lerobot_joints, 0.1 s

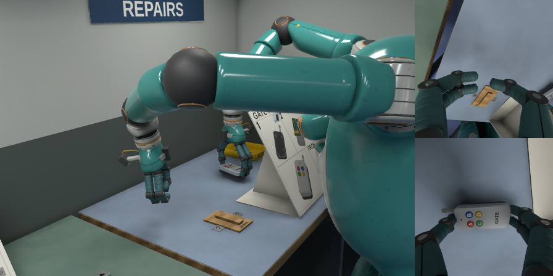R joints 110 63 -121 111 -83 50 95, 423 -227 35, 0 0 -100, -84 54 0, 89, tips 0 -56 145, 12 51 146, -12 51 146. L joints 100 52 -97 84 -64 65 -36, 507 125 83, -11 -22 -97, 17 -96 20, 18, tips 0 18 129, 12 -17 130, -12 -17 131. Torso joints 474. Base. Camera 121 929 486, 31 -91 -28, -95 -31 -3
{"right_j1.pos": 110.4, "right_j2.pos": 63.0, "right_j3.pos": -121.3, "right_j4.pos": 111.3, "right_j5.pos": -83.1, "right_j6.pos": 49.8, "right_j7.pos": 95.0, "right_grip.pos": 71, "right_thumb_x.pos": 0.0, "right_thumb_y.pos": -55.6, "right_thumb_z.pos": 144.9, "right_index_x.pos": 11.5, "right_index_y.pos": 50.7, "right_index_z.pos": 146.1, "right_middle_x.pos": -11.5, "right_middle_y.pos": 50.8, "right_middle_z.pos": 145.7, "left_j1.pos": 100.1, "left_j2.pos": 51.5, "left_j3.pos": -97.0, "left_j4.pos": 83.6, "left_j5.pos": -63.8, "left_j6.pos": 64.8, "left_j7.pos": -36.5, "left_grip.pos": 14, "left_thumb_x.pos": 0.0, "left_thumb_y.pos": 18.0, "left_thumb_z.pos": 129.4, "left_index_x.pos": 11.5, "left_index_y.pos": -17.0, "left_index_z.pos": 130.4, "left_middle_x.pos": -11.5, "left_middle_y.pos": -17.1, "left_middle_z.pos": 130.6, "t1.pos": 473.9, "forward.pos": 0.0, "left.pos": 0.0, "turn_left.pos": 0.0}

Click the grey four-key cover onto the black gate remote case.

{"right_j1.pos": 109.3, "right_j2.pos": 62.6, "right_j3.pos": -121.7, "right_j4.pos": 111.3, "right_j5.pos": -84.4, "right_j6.pos": 48.9, "right_j7.pos": 95.9, "right_grip.pos": 59, "right_thumb_x.pos": 0.0, "right_thumb_y.pos": -17.9, "right_thumb_z.pos": 140.5, "right_index_x.pos": 11.5, "right_index_y.pos": 21.6, "right_index_z.pos": 143.5, "right_middle_x.pos": -11.5, "right_middle_y.pos": 21.4, "right_middle_z.pos": 143.3, "left_j1.pos": 100.1, "left_j2.pos": 51.5, "left_j3.pos": -97.1, "left_j4.pos": 83.6, "left_j5.pos": -63.8, "left_j6.pos": 64.8, "left_j7.pos": -36.5, "left_grip.pos": 15, "left_thumb_x.pos": 0.0, "left_thumb_y.pos": 18.5, "left_thumb_z.pos": 129.6, "left_index_x.pos": 11.5, "left_index_y.pos": -17.3, "left_index_z.pos": 130.9, "left_middle_x.pos": -11.5, "left_middle_y.pos": -17.2, "left_middle_z.pos": 130.7, "t1.pos": 474.0, "forward.pos": 0.0, "left.pos": 0.0, "turn_left.pos": 0.0}
